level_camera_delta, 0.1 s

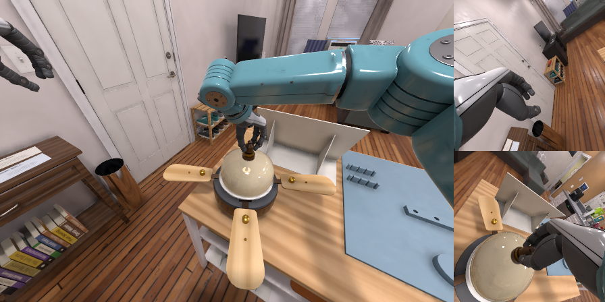R 67 279 366, 0 100 -1, 84 1 54, 18, tips 16 30 124, 22 63 125, 4 63 125. L -388 78 334, -1 94 34, 5 34 -94, 26, tips 15 -26 124, 21 -68 125, 5 -68 125. Base. Head 0 39. Camera 545, 0 63 78, 100 0 0

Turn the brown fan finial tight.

R500500499500499500485t501508498i499495498m500497499 L500500500500500500499t500500500i500499500m500501500 B500500500 E500500
